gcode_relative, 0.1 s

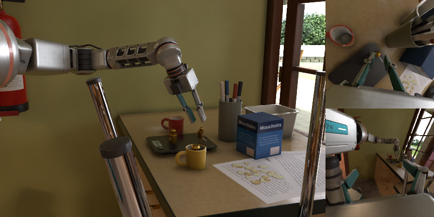R 467 -67 272, -39 92 -7, 85 39 37, 144. L 464 789 96, 28 34 -90, 96 -7 27, 32. Camera 970 -325 421, -49 84 -23, 86 50 0

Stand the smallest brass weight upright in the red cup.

T2 G91 G1 X0.8 Y0.3 Z-1.3 A-1.2 B1.0 C0.0 S32.3
